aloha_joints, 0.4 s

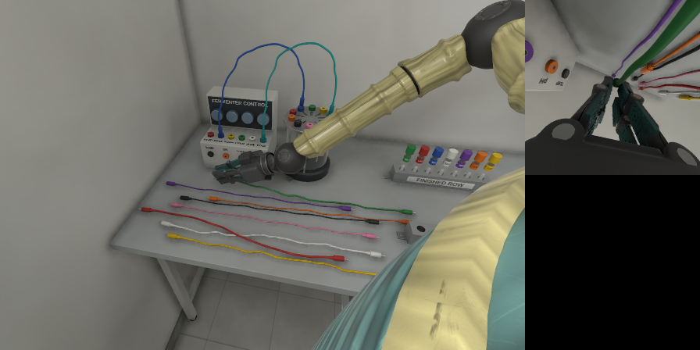R joints 101 29 47 109 -37 20 127, 753 94 79, 45 78 -43, -89 45 -11, 12. Torso joints 662. Base. Camera 134 133 602, 73 -20 -66, -27 -96 -1
[1.766, 0.500, 0.828, 1.911, -0.650, 0.345, 2.216, 0.11, 0.662, 0.000, 0.000, 0.000]

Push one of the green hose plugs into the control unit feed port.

[2.059, 0.281, 0.611, 2.044, -0.404, 0.471, 2.069, 0.06, 0.662, 0.000, 0.000, 0.000]
